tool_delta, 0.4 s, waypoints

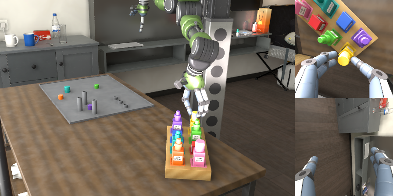R -65 299 2175, -33 77 54, -40 -63 66, 126, tips 0 -75 146, 12 74 147, -12 74 147. L 181 461 1059, 11 98 -18, -52 21 83, 35, tips 0 27 145, 12 -25 146, -12 -25 146. Base. Camera 574, 1 36 93, 100 -2 0

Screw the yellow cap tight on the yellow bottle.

R500500500 L501500499499477388501t500500500i500500500m500501500 B500500500
